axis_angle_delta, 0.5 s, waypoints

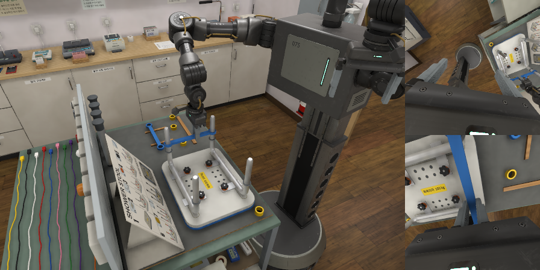R 466 -234 174, 0 0 -100, -15 -99 0, 17. L 301 280 557, 0 0 -100, 64 -76 0, 110. Base. Camera 937 553 876, -43 -67 -61, -84 54 -1

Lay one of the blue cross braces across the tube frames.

right position: 0.0 0.0 -3.1; rotation: -0.14 -0.98 -0.16 0.1; gripper: 0.0
left position: 0.1 0.0 0.0
base: 0.0 0.0 0.0
